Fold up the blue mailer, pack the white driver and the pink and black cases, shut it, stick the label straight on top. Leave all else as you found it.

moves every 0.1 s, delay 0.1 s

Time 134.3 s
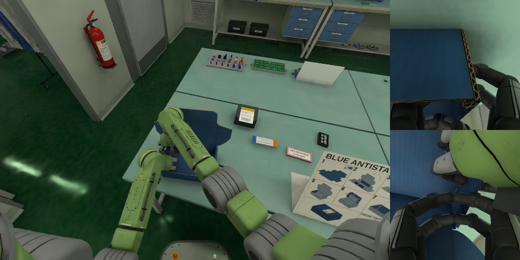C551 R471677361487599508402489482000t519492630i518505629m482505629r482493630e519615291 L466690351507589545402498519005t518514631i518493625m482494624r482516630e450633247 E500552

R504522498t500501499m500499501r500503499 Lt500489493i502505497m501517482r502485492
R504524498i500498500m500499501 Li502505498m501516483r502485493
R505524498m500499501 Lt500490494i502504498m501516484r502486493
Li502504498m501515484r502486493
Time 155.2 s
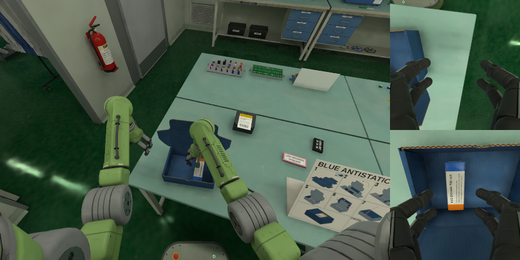C551 R507681346499600500402499518071t518456647i518543647m482543647r482457647e536621274 L438664355500600500404500528080t518548646i518452647m482452646r482548646e446614279 E500552

R558490487 L559508477500525500500
R562496486500500499500 L561508477500526500500
R562500486 L560508477500525499500
R561500487 L558509477499525499500
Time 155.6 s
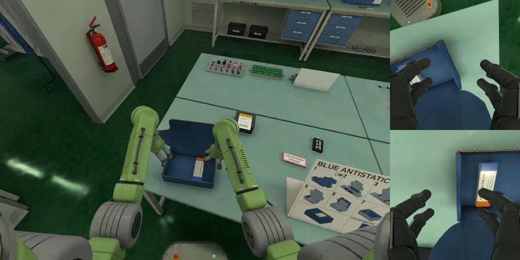C551 R530678341499600500402499518076t518454647i518546647m482546647r482454647e543621266 L461668345499600501420499560080t518548646i518452647m482452646r482548646e452618271 E500552

R560500492 L557509478499525499500
R559500499 L558509478500525499500
R551500518500499499500 L558509478500525499500
R540500538 L558509477499526499500
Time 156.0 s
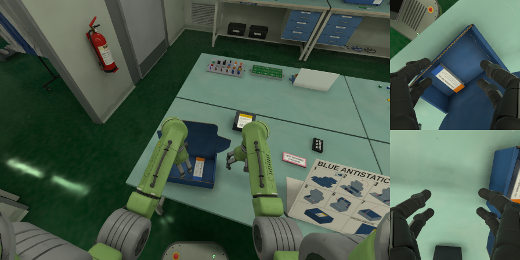C551 R555678339499600500402499518076t518454647i518546647m482546647r482454647e549622262 L486671336499600501447499585080t518548646i518452647m482452646r482548646e457620265 E500552

R532499551500498499500 L558509478499526499500
R528499555 L558509479499525499500
R524498552501499499500 L553508480500523499500
R521498545501499499500 L547506481500520499500
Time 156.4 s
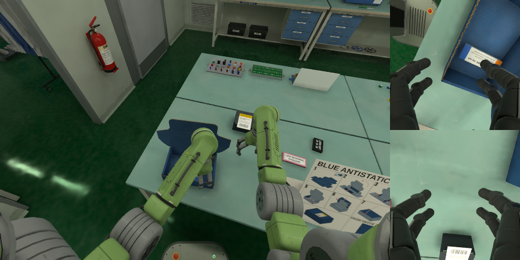C551 R570678362499600499401499515076t518454647i518546647m482546647r482454647e556617286 L512676325499600500485500599080t518548646i518452647m482452646r482548646e465622264 E500552

R516497535 L537504483500516499500
R512497526502499499500 L528502487500512499500
R506498514e503494512 L515502493500507499500e508504503
R501499505e501501506 L505500497e503503502
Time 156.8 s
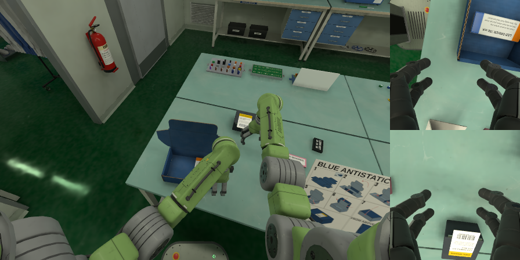C551 R575678374499600499401500514076t518454647i518546647m482546647r482454647e559611298 L525677320499600500504500600080t518548646i518452647m482452646r482548646e470622265 E500552

Re500502501 Le500502501
R499498500
hold
hold
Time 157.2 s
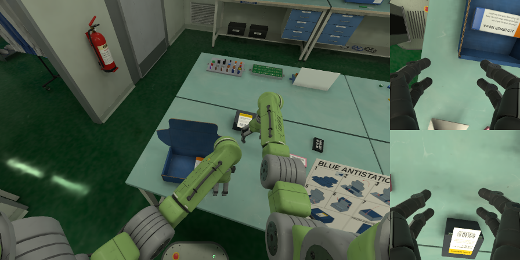C551 R576677374500600500401500514076t518454647i518546647m482546647r482454647e560611298 L525677320500600500504500600080t518548646i518452647m482452646r482548646e471622265 E500552

hold
hold
R498499499 L498499499
hold
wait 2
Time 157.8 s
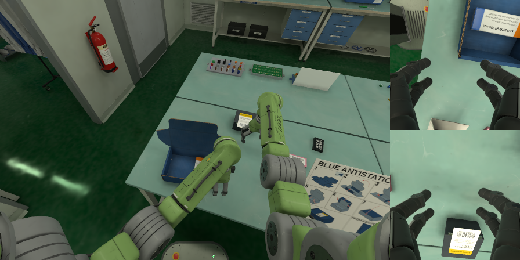C551 R575677374500600500401500514076t518454647i518546647m482546647r482454647e560611298 L525676320500600500504500600080t518548646i518452647m482452646r482548646e470622265 E500552

B501499499
B507494494
L499500500 B516487486
B525479477
B533472469
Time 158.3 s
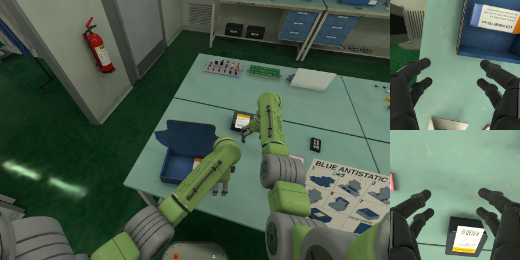C551 R576676375500600500401500514076t518454647i518546647m482546647r482454647e561611301 L526676321501600501504499600080t518548646i518452647m482452646r482548646e472622268 E500552

B540466462
B545462458
B548459455
B549457454
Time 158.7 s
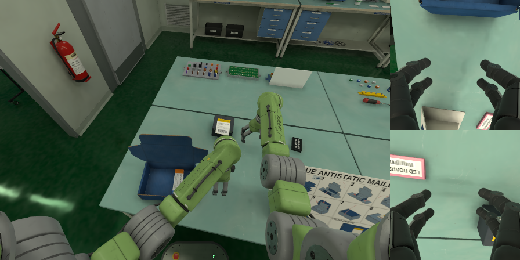C551 R575677374500600500401500514076t518454647i518546647m482546647r482454647e563611300 L525677320500600500504500600080t518548646i518452647m482452646r482548646e474622268 E500552

B549457453
B547460455
B543463459
B538467464
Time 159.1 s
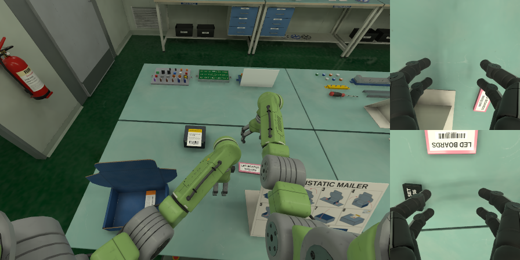C551 R575677374500600500401500514076t518454647i518546647m482546647r482454647e559611298 L525677320500600500504500600080t518548646i518452647m482452646r482548646e470622265 E500552

B531473471
B523481478
B514489487
hold
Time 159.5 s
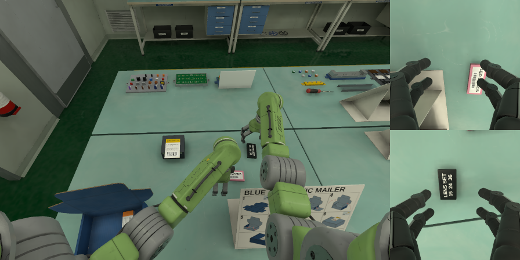C552 R574677373499600500401499514076t518454647i518546647m482546647r482454647e558611296 L524677319500600500504500600080t518548646i518452647m482452646r482548646e468622264 E500552

hold
hold
hold
hold
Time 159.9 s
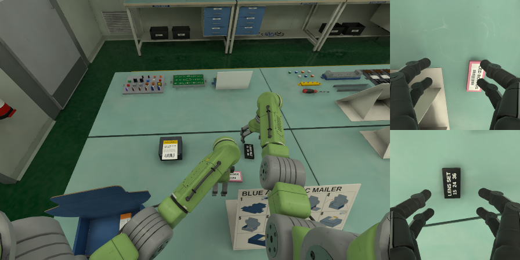C551 R575676374500600500401500514076t518454647i518546647m482546647r482454647e560611298 L525676320500600500504500600080t518548646i518452647m482452646r482548646e470622265 E500552

hold
hold
hold
hold
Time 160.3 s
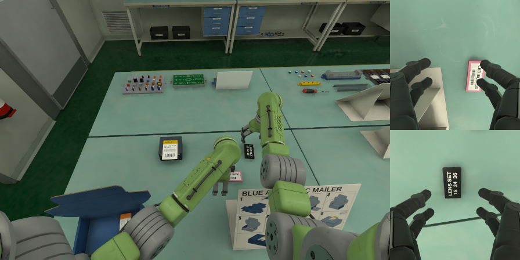C551 R575677374500600500401500514076t518454647i518546647m482546647r482454647e559611298 L525677320500600500504500600080t518548646i518452647m482452646r482548646e470622265 E500552

R499507498 L508508509
R500517500 L519518520
R502523502 L525523527
R503523502 L525523528
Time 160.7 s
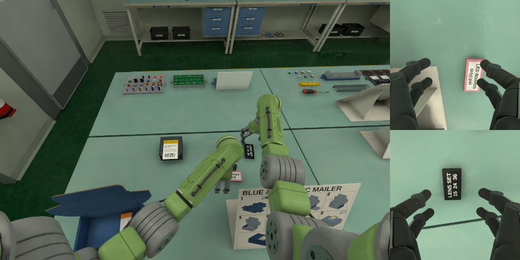C551 R576680375500600500401500514076t518454647i518546647m482546647r482454647e561612300 L529680325500600500504500600080t518548646i518452647m482452646r482548646e475622271 E500552

R503522501 L525522527501501499500
R501521500t500501500i500499500m500499500r500502500 L522522523t500499500m500501500r500499500
R499523498t500505500i500493500m500494500r500506500 L513525513i500501499
R498526498t500502500i500498500m500498500r500502500 L503527504t500497500i500502499m500503500r500497500
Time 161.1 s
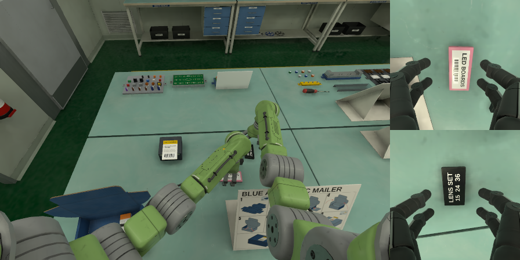C551 R576691375500600500401500514076t518454647i518546647m482546647r482454647e560614300 L539691335499600499505501600080t518548646i518452647m482452646r482548646e485619280 E500552

R498524498t500503500i500496500m500496500r500504500 L499525499i500504500m500505500r500496500
R499518499t500508499i500488499m500488499r500512499 L499519499t500492500i500511500m500512500r500488500
R499511499t500505500i500495500m500495500r500505500 L500512499t500496500i500505500m500504500r500496500
R499505499t500505500i500495500m500495500r500505500 L499506499t500495500i500505500m500505500r500495500
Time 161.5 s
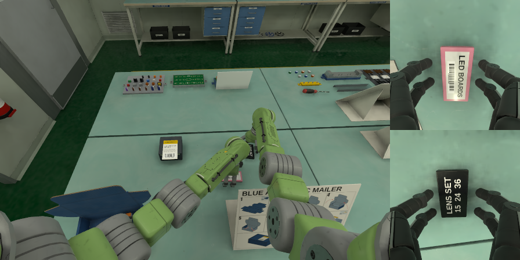C551 R577701375500600499401500514064t518460647i518539646m482539647r482461647e561615303 L541701336500600500505500600071t518544646i518457646m482458646r482543647e488620283 E500552

R499502498t500505500i500495500m500495500r500505500 L499502499t500495500i500505500m500505500r500495500
Ri500495500m500495500r500505500
Rt500505500i500495500m500495500r500505500 Lt500495500i500505500m500505500r500495500
Rt500505500i500495500m500495500r500505500 Lt500496500i500505500m500505500r500495500
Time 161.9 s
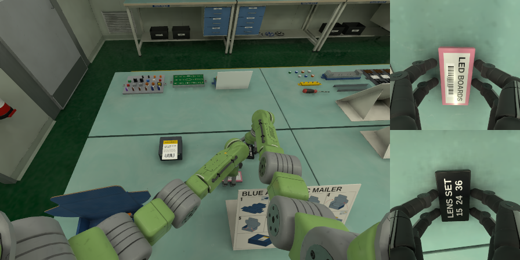C551 R576703375500600500401500514050t518467646i518532646m482533647r482467647e561615303 L541703336500600500505500600057t518537646i518464646m482464646r482537647e487621283 E500552

Rt500502499m500496499r500504499 Lt500496500i500505500m500505500r500495500
Rt500508498i500486497m500486497r500514497 Lt500498500
Rt500515496i500477493m500477493r500523493 Lt500491498i500514497m500514497r500486497
Rt500518496i500475492m500474492r500526492 Lt500485497i500523494m500523494r500477494
Rt500517495 Lt500482495i500526492m500526492r500473492
